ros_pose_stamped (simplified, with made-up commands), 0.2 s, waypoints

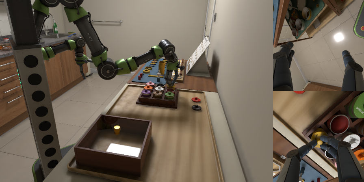R 594 -375 83, 0 -1 -100, -99 -12 0, 6, tips 0 -12 144, 12 13 146, -12 10 146. L 308 218 56, 57 0 -82, -82 0 -57, 126, tips 0 75 145, 12 -74 147, -12 -74 147. Base. Camera -215 -1165 510, 52 75 -40, 82 -57 1
right_pose: {position: {x: 0.5935, y: -0.3749, z: 0.0831}, orientation: {x: 0.749, y: -0.662, z: 0.002, w: 0.002}}
right_gripper: {position: 0.0061}
right_thumb: {thumb_x: 0.0000, thumb_y: -0.0116, thumb_z: 0.1444}
right_index: {index_x: 0.0115, index_y: 0.0127, index_z: 0.1458}
right_middle: {middle_x: -0.0115, middle_y: 0.0105, middle_z: 0.1456}
left_pose: {position: {x: 0.3080, y: 0.2183, z: 0.0560}, orientation: {x: -0.674, y: 0.676, z: -0.209, w: 0.209}}
left_gripper: {position: 0.1261}
left_thumb: {thumb_x: 0.0000, thumb_y: 0.0752, thumb_z: 0.1454}
left_index: {index_x: 0.0115, index_y: -0.0741, index_z: 0.1465}
left_middle: {middle_x: -0.0115, middle_y: -0.0741, middle_z: 0.1465}
base: {forward: 0.0000, left: 0.0000, turn_left: 0.000}

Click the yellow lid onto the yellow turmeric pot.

right_pose: {position: {x: 0.5931, y: -0.3751, z: 0.0892}, orientation: {x: 0.749, y: -0.663, z: 0.002, w: 0.001}}
right_gripper: {position: 0.0092}
right_thumb: {thumb_x: 0.0000, thumb_y: -0.0131, thumb_z: 0.1446}
right_index: {index_x: 0.0115, index_y: 0.0144, index_z: 0.1460}
right_middle: {middle_x: -0.0115, middle_y: 0.0124, middle_z: 0.1458}
left_pose: {position: {x: 0.3079, y: 0.2184, z: 0.0562}, orientation: {x: -0.674, y: 0.676, z: -0.210, w: 0.210}}
base: {forward: -0.0001, left: -0.0001, turn_left: 0.000}
